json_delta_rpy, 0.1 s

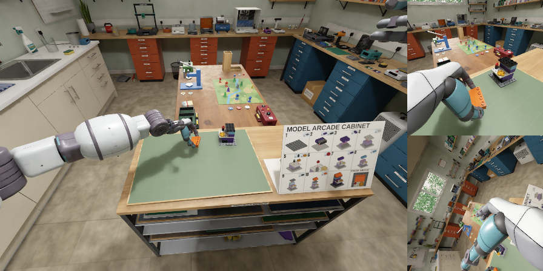R 519 -416 618, 72 69 -12, 61 -70 -38, 119, tips 21 -14 152, 30 130 154, 6 130 155. L 737 -2 79, -11 -46 -88, -97 24 0, 36, tips 21 -20 153, 22 -97 155, 8 -55 83. Camera 141 -5 669, 73 -5 -69, -7 -100 0

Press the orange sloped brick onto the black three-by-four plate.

{"left": {"position": {"x": 5.4, "y": -18.7, "z": 12.0}, "rotation": {"roll": 0.0, "pitch": 0.1, "yaw": 0.8}, "grip": 0.18, "middle": {"middle_x": 0.5, "middle_y": 0.0, "middle_z": -1.2}}}
